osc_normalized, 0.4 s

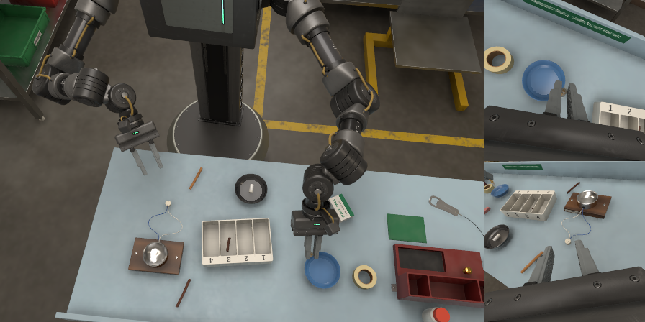R 584 -55 992, 66 49 -57, 59 -81 0, 36. L 755 413 977, 61 11 -78, 19 -98 1, 11. Camera 1006 248 1946, -45 -5 -89, -15 99 2

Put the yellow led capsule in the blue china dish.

[0.000, 0.000, 0.000, 0.000, 0.000, 0.000, 0.34, 0.064, 0.270, -0.147, 0.010, 0.022, 0.159, 1.00]
